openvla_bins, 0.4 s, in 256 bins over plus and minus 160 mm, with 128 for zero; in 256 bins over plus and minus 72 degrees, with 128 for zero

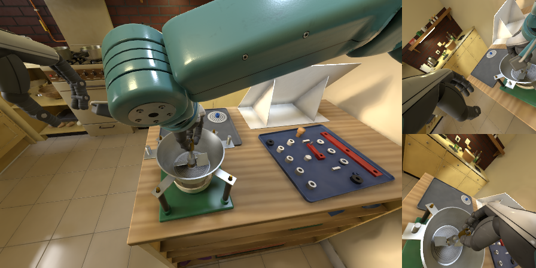R -26 21 343, 0 72 69, 37 -64 67, 10, tips 15 34 124, 24 59 125, 6 59 125. L -235 -41 248, 1 74 68, -17 67 -73, 35, tips 15 -22 124, 24 -72 125, 6 -72 125. Base. Camera 1300, 0 -74 -67

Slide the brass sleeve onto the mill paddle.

128 145 143 128 128 128 0 127 127 128 128 128 128 128 128 128 128 128 128 128 128 128 94 128 128 128 128 128 128 128 128 128 128 128 128
